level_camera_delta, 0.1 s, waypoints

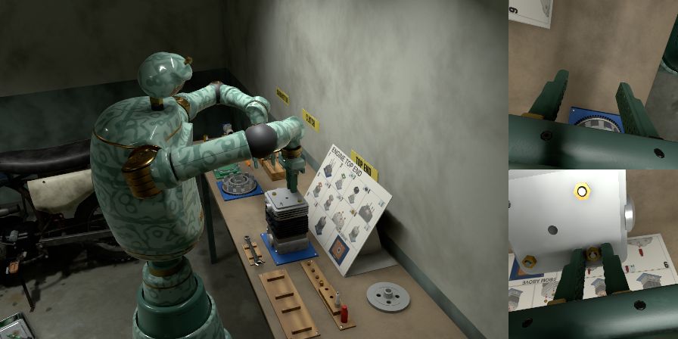R 82 769 1386, 0 100 0, -35 0 94, 20. L -7 770 1581, 7 98 -20, -97 1 -26, 56. Base. Camera 976, -3 45 89, 100 6 0

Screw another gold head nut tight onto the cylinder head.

R500500500500525500480 L500500499500500500500 B500500500
